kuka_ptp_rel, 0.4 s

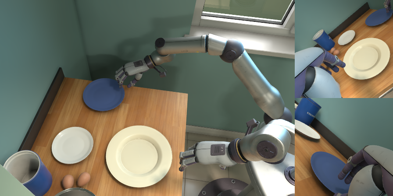R joints 29 34 65 47 30 -77, 649 -520 51, 43 5 -90, 90 9 43, 28, tips 16 29 137, 24 73 138, 6 74 137, -14 75 134. L joints -47 19 95 -36 50 38, 464 -15 227, 0 0 -100, -93 38 0, 106, tips 17 12 136, 28 -115 137, 5 -116 138, -18 -116 134. Camera 722 258 982, -14 -59 -80, -98 19 3

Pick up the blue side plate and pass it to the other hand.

R: PTP_REL {A1 0.34, A2 1.09, A3 -1.11, A4 0.33, A5 0.26, A6 -0.43}
R: GRIP(28.3)
